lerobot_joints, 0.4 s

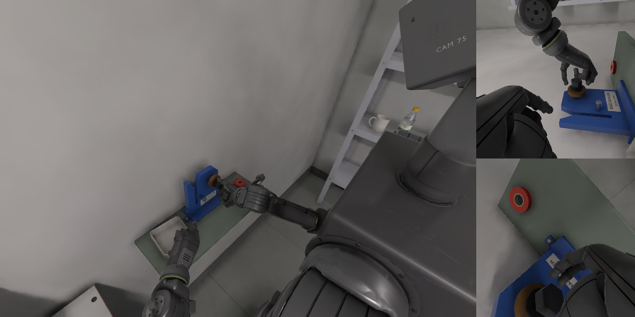R joints 2 7 -37 115 -31 -74 -148, 500 -83 138, 100 0 0, 0 -19 -98, 49, tips 12 8 105, 21 71 105, 6 69 106, -9 34 51, -19 33 46. L joints -10 56 -28 121 -18 9 12, 426 144 145, 82 -29 -50, 0 86 -50, 60, tips 13 11 103, 13 -89 104, 5 -36 63, -9 -34 55, -18 -32 50. Torso joints 791. Base. Camera 115 325 715, 48 -62 -62, -75 -66 7
{"right_j1.pos": 2.1, "right_j2.pos": 6.6, "right_j3.pos": -36.8, "right_j4.pos": 115.2, "right_j5.pos": -31.4, "right_j6.pos": -74.2, "right_j7.pos": -148.2, "right_grip.pos": 61, "right_thumb_x.pos": 12.2, "right_thumb_y.pos": 8.4, "right_thumb_z.pos": 104.5, "right_index_x.pos": 20.6, "right_index_y.pos": 70.9, "right_index_z.pos": 105.0, "right_middle_x.pos": 5.8, "right_middle_y.pos": 69.5, "right_middle_z.pos": 105.6, "right_ring_x.pos": -8.8, "right_ring_y.pos": 33.7, "right_ring_z.pos": 50.8, "right_little_x.pos": -18.6, "right_little_y.pos": 33.4, "right_little_z.pos": 46.1, "left_j1.pos": -9.7, "left_j2.pos": 56.0, "left_j3.pos": -28.2, "left_j4.pos": 121.1, "left_j5.pos": -18.1, "left_j6.pos": 8.7, "left_j7.pos": 12.2, "left_grip.pos": 75, "left_thumb_x.pos": 12.7, "left_thumb_y.pos": 10.6, "left_thumb_z.pos": 103.2, "left_index_x.pos": 13.1, "left_index_y.pos": -88.9, "left_index_z.pos": 103.9, "left_middle_x.pos": 5.3, "left_middle_y.pos": -36.1, "left_middle_z.pos": 63.0, "left_ring_x.pos": -8.6, "left_ring_y.pos": -33.9, "left_ring_z.pos": 55.5, "left_little_x.pos": -18.1, "left_little_y.pos": -32.3, "left_little_z.pos": 50.1, "t1.pos": 791.4, "forward.pos": 0.0, "left.pos": 0.0, "turn_left.pos": 0.0}

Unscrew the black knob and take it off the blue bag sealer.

{"right_j1.pos": -4.3, "right_j2.pos": 15.2, "right_j3.pos": -25.1, "right_j4.pos": 119.6, "right_j5.pos": 7.0, "right_j6.pos": -44.8, "right_j7.pos": -125.3, "right_grip.pos": 63, "right_thumb_x.pos": 12.8, "right_thumb_y.pos": 7.1, "right_thumb_z.pos": 104.5, "right_index_x.pos": 20.3, "right_index_y.pos": 71.4, "right_index_z.pos": 105.0, "right_middle_x.pos": 5.0, "right_middle_y.pos": 70.8, "right_middle_z.pos": 105.5, "right_ring_x.pos": -8.8, "right_ring_y.pos": 34.7, "right_ring_z.pos": 53.8, "right_little_x.pos": -17.6, "right_little_y.pos": 33.4, "right_little_z.pos": 49.0, "left_j1.pos": -9.8, "left_j2.pos": 55.9, "left_j3.pos": -28.1, "left_j4.pos": 121.0, "left_j5.pos": -18.1, "left_j6.pos": 8.8, "left_j7.pos": 12.2, "left_grip.pos": 75, "left_thumb_x.pos": 12.6, "left_thumb_y.pos": 10.3, "left_thumb_z.pos": 103.3, "left_index_x.pos": 13.6, "left_index_y.pos": -89.0, "left_index_z.pos": 104.3, "left_middle_x.pos": 5.1, "left_middle_y.pos": -35.8, "left_middle_z.pos": 63.3, "left_ring_x.pos": -8.6, "left_ring_y.pos": -34.0, "left_ring_z.pos": 55.7, "left_little_x.pos": -17.5, "left_little_y.pos": -32.2, "left_little_z.pos": 50.5, "t1.pos": 791.9, "forward.pos": 0.0, "left.pos": 0.0, "turn_left.pos": 0.0}
